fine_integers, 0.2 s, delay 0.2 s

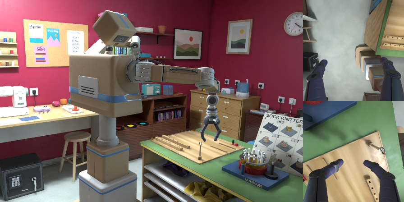R 441 -404 896, 0 -1 -100, -84 55 -1, 49, tips 0 -33 146, 0 33 146. L 454 280 1163, 0 0 -100, 0 -100 0, 126, tips 0 75 146, 0 -74 147. Base. Camera -794 -1138 1380, 70 69 -19, 71 -71 2
44133,-40377,89572,14899,-27643,114,4928,0,-3317,14570,0,3271,14606,45438,27979,116314,-31391,1,43,12610,0,7456,14602,0,-7407,14654,0,0,0

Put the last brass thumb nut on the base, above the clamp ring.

47626,-31069,87812,23228,-21164,105,4949,0,-3305,14569,0,3335,14597,45437,28061,116305,-31394,-2,53,12610,0,7456,14602,0,-7407,14654,10,-3,5
